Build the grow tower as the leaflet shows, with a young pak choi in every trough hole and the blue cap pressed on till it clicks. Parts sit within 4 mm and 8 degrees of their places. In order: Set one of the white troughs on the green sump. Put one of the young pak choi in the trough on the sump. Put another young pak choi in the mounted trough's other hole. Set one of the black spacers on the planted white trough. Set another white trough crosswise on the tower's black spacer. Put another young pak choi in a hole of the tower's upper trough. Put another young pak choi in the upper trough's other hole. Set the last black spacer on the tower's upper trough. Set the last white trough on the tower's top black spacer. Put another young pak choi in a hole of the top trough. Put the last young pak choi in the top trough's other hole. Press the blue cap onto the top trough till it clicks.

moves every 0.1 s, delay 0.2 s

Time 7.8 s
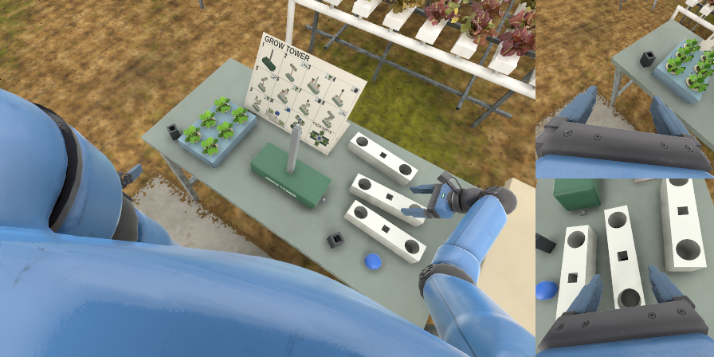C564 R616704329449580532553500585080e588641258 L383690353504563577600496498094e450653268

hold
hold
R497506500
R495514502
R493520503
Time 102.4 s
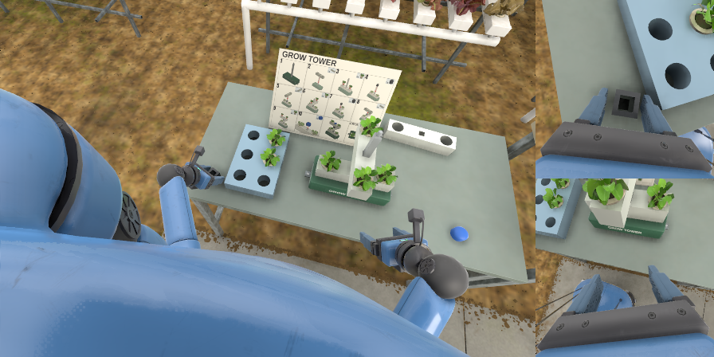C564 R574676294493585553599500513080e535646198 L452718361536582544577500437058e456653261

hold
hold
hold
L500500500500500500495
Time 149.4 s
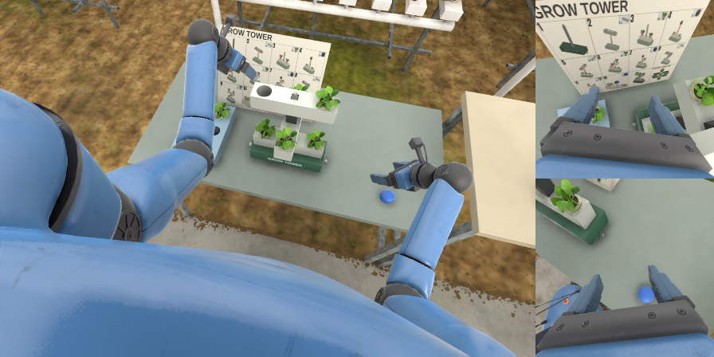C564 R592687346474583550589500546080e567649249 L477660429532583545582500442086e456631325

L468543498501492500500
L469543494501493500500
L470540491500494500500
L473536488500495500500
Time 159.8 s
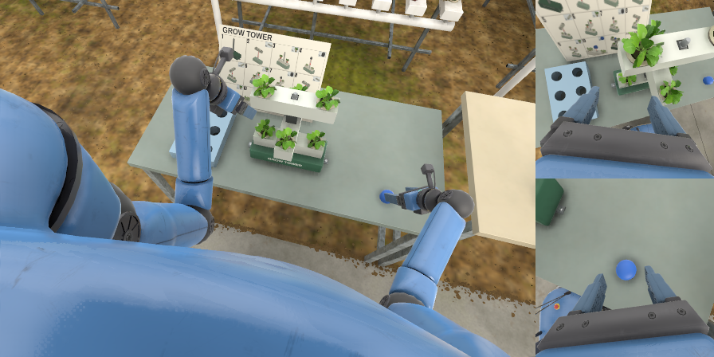C564 R609707336486587548596500527068e568650245 L481645378533585542579499439086e456648294

R497522508
R497522508
R498519507
R499514505
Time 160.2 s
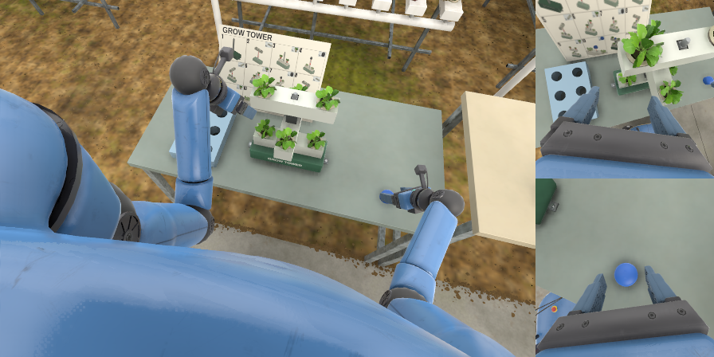C564 R608714339486587548596500527068e569649247 L481645378533585542579499439086e456648294

R499510503
R499505501
hold
R500500500
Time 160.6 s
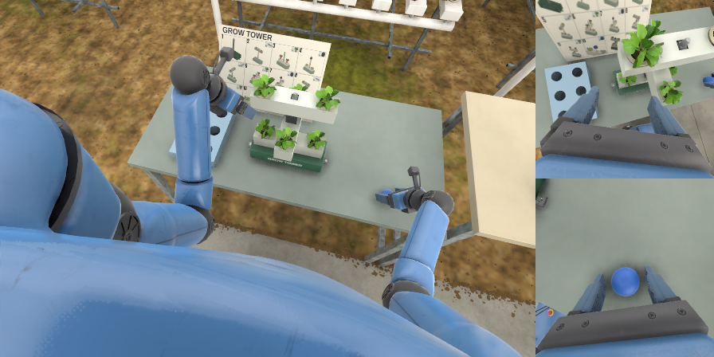C564 R607721341486587548596500527068e571648250 L481645378533585542579499439086e456648294

R500500500500500500460
R500500500500500500460
R500500499500500500460
R500499499500500500460
R500499500500500500460
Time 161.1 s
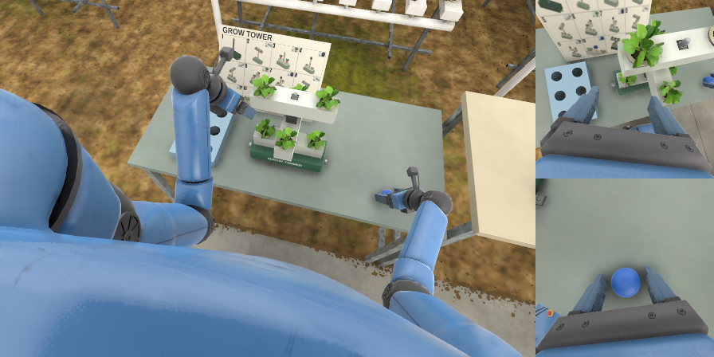C564 R607721341486587548596500527061e571648251 L481645378533585542579499439086e456648294

R500500500500500500490
R500500500500500500490
R500500500500500500490
hold
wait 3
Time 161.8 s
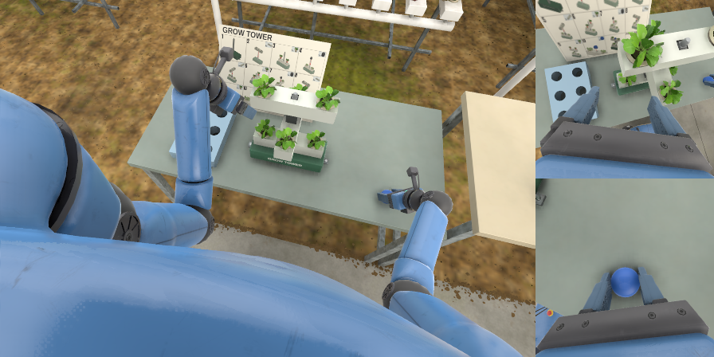C564 R607722341486587548596500527047e571648251 L481645378533585542579499439086e456648294

hold
R499491500
R497481500
R488472502
R478467503
R469465503
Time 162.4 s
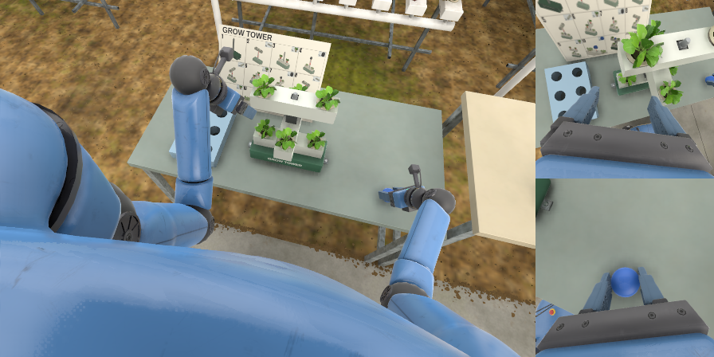C564 R606716341487587548596500527047e570649249 L481645378533585542579499439086e456648293

R463465505500499500500
R460466506500498500500
R459467505500498501500
R459467506500497501500
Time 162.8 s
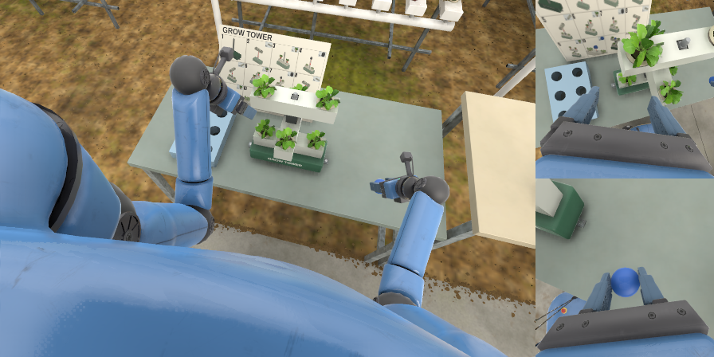C564 R592701343487587548596499527047e564651245 L481645378533585542579499439086e456648294

R459468506500497500500
R459468506500496500500
R459468507500496501500
R459467508500496501500
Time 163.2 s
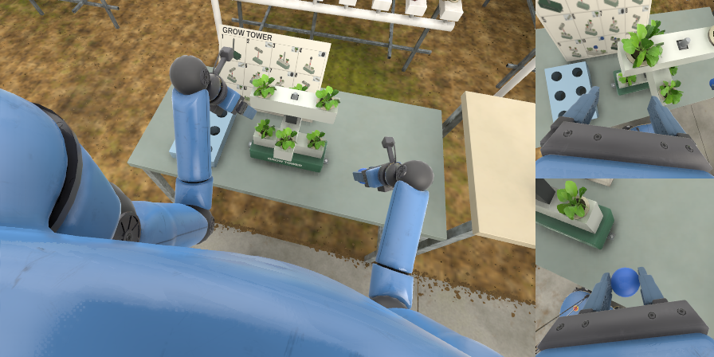C564 R574686346485587547595499531047e560651243 L481645378533585542579500439086e456648294

R460467508500495501500
R460467509500494500500
R460467510500494500500
R461466511500494501500
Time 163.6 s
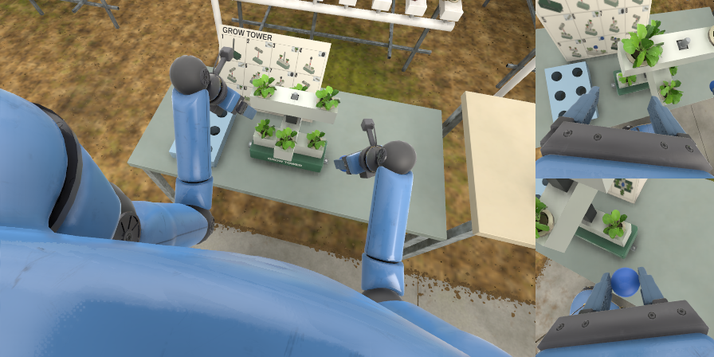C564 R556672349481587546593500538047e557650248 L481645378533585542579500439086e456648294

R462466512500494501500
R462466514500493500500
R463466517500492500500
R465467521500491500500
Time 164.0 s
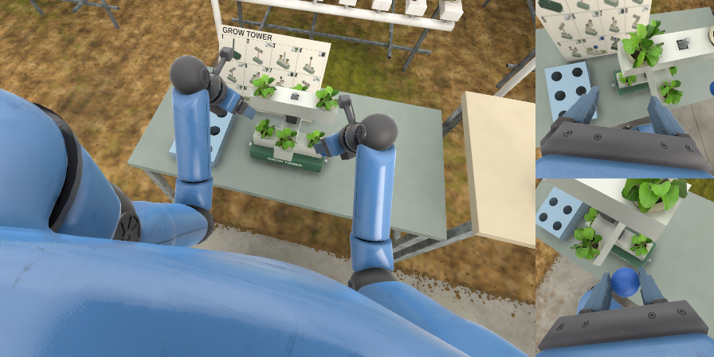C564 R539657355477587544589500546047e554647258 L481645378533585542579500439086e456648294

R467468524500491500500
R473471528500491500500
R479475530500491501500
R487483525500493501500
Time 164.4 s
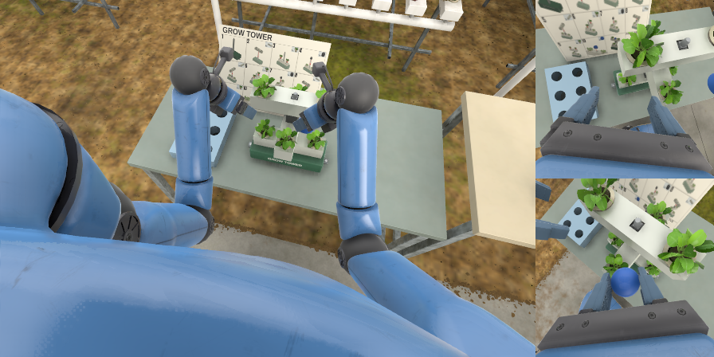C564 R524643364472587541582500557047e549640274 L481645378533585542579500439086e456648294

R493491517501496500500
R497496508501498500500
R500498502
hold
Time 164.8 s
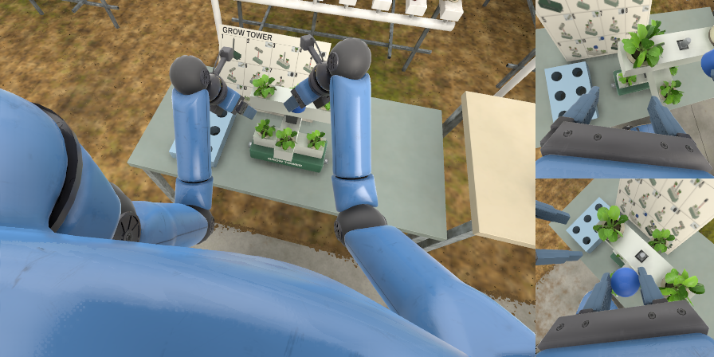C564 R518637374468587538576500565047e546631286 L481646378533585542579499439086e456648293

hold
hold
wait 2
R500500508
R500500516
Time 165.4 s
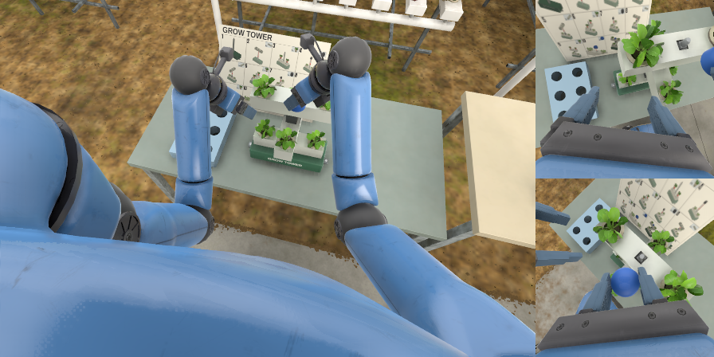C564 R519636374468587538576500565047e546630286 L481645378533585542579499439086e456648293

R500501523
R500502528
R500504525
R500506517
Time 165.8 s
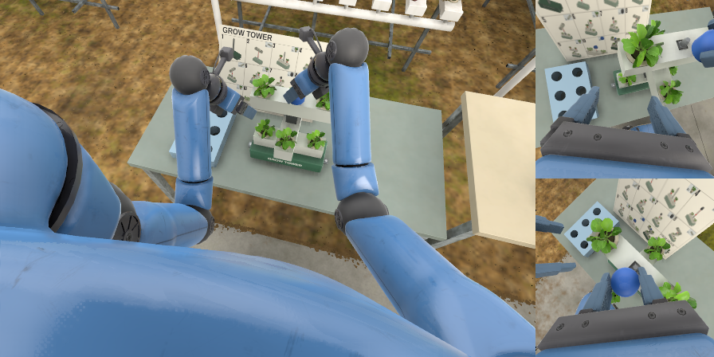C564 R518637383468587538576500565047e546627291 L481645378533585542579500439086e456648294

R501509508
R501509502
R500510500
R500510500
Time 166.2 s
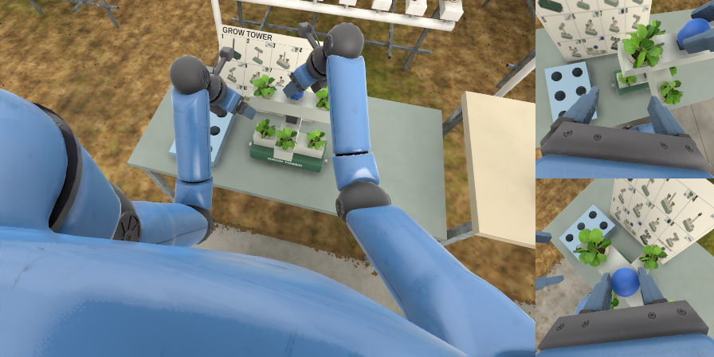C564 R519640389468587538576500565047e546622295 L481646378533585542579499439086e456648293

R500510500
R500510500
R500512500
R500516500
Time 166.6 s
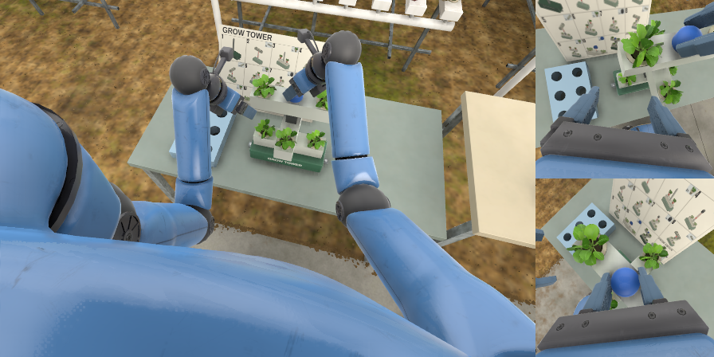C564 R519644389467586538576500565047e546624294 L481645378533585542579500439086e456649294

hold
R500516500
R499516500
hold
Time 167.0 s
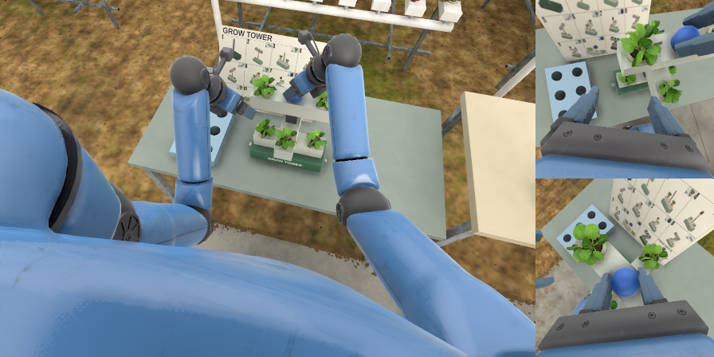C564 R519644390467586540576499565047e547624294 L481645378533585542579500439086e456649295

R499515500
R499511500
R499506500
R499501500
R499497500
R499496500
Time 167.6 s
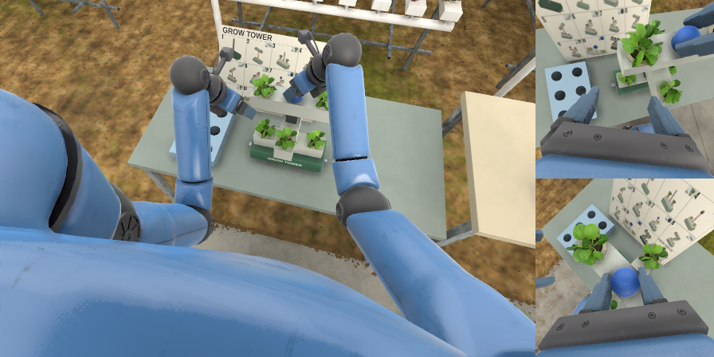C564 R519644390467586539576499565047e547624294 L481645378533585542579500439086e456649294

hold
hold
R499498500
R499499500500499501521
R499500500
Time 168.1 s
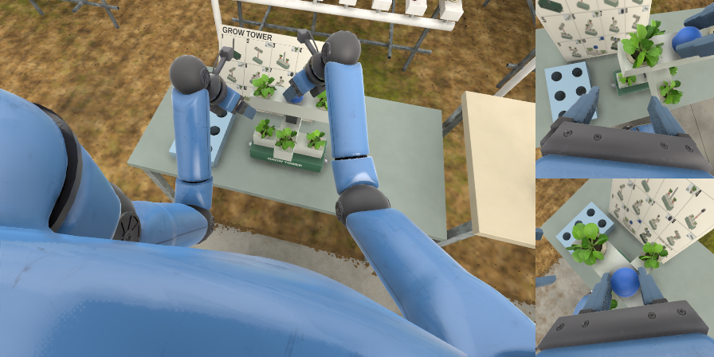C564 R519644389468587538576500565047e546624293 L481645378533585542579499439086e456648294

R499500500500500501500
hold
hold
hold
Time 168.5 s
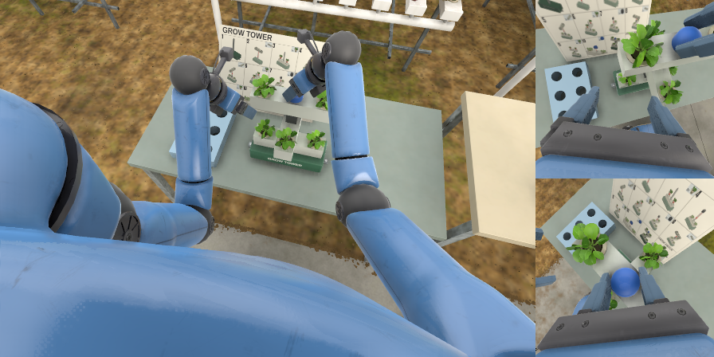C564 R519644389468587538576500565056e546624294 L481645378533585542579500439086e456648294

hold
hold
hold
R502491497
R504481494
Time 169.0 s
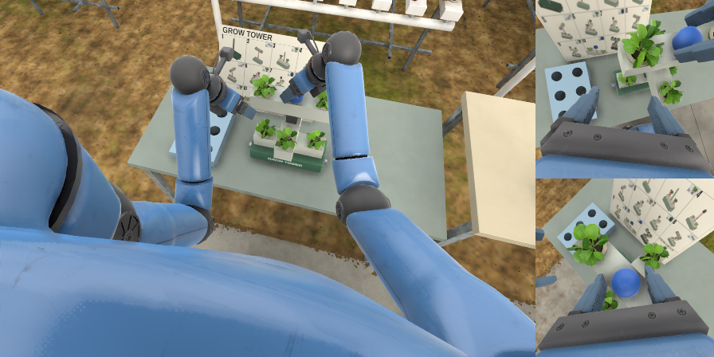C564 R519644389467587538576500565068e546624294 L481645378533585542579499439086e456648294

R506474492
R506470487500500500513
R503473477
R499480467500499500527
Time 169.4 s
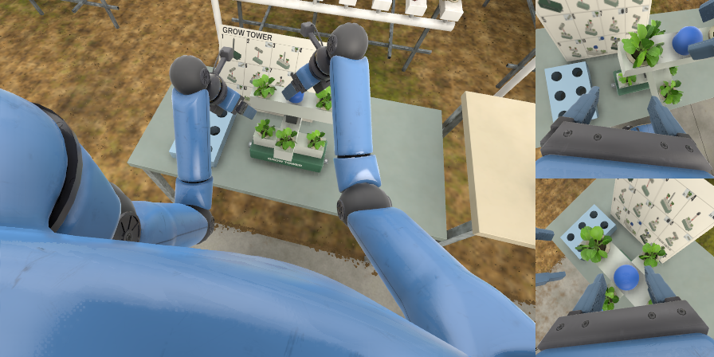C564 R520637387467586538576500565068e547623294 L481645378533585542579499439086e456648293

R494493457
R491505451
R489514452
R487517457499500500500
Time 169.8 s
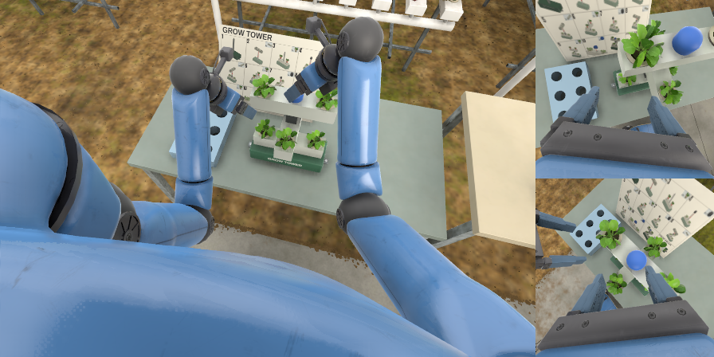C564 R520628373467586538575500566077e547628289 L481646378533585542579499439086e456648293

R489515467
R491510479
R495505490
hold
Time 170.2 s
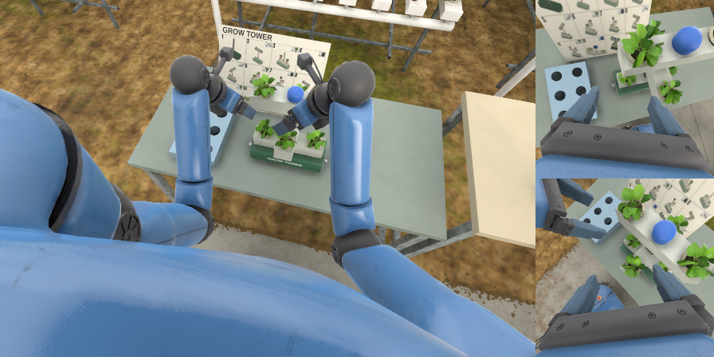C564 R515634355467586538576500565094e545638276 L481645378533585542579499439086e456648294

hold
hold
hold
R500500499
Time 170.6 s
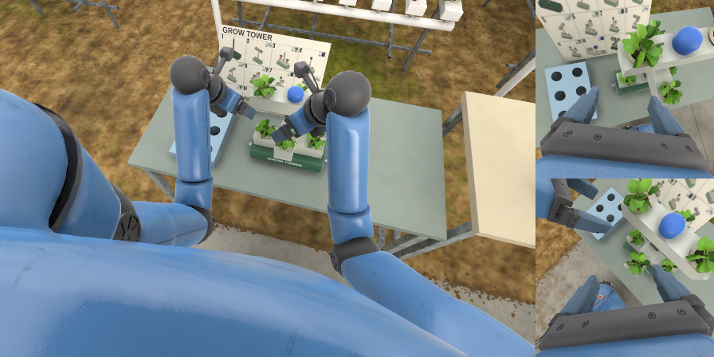C564 R514636352467586538576500565094e545640273 L481645378533585542579499439086e456648293

hold
hold
hold
hold
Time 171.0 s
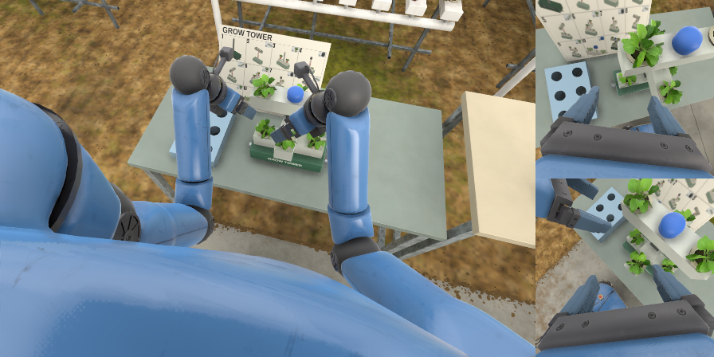C564 R514636352467587538576500566094e545640273 L481645378533585542579499439086e456648294

hold
hold
hold
hold
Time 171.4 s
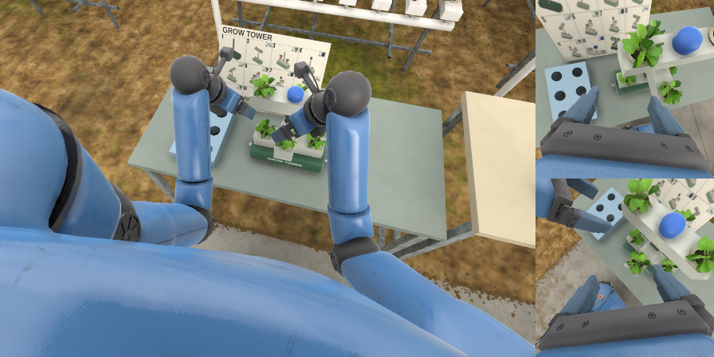C564 R514636352467587538576501566094e545640273 L481645378533585542579499439086e456648293

done
